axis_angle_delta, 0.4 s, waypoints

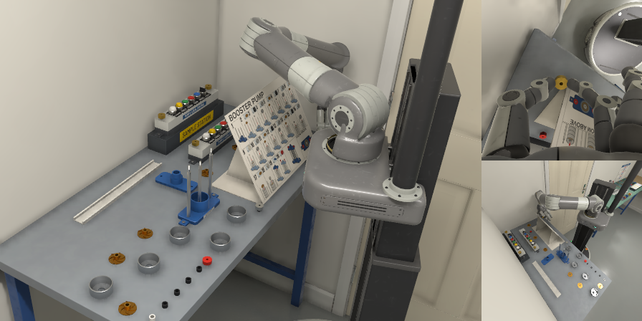R 134 -548 925, -1 3 -100, -22 97 3, 19, tips 0 -23 175, 30 107 170, 0 19 178, -30 106 170. Base. Camera 138 1292 1903, 13 -84 -53, -98 -19 6

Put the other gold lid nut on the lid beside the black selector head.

position: 4.5 1.6 9.9; rotation: 0.02 0.02 1.00 12.6; gripper: 0.4; thumb: 0.0 0.8 -0.2; index: 0.0 -1.1 0.7; middle: 0.0 -1.3 -0.4; ring: 0.0 -0.8 0.5
base: 0.0 0.0 0.0
